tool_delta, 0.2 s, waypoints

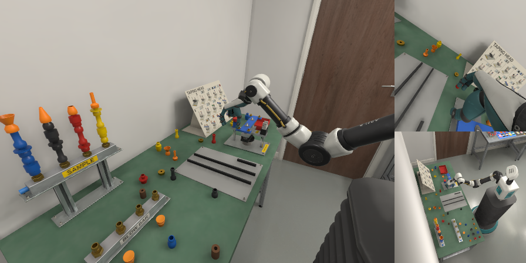R 153 343 764, 0 100 -1, -76 1 65, 53, tips 15 13 124, 24 82 126, 6 82 126, -10 40 66, -21 39 59. Base. Camera 510, -1 44 90, 100 1 0

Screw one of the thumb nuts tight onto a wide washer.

R544514536500499511494t500503500i500496500m500496500r500500500l500501500 B500500500
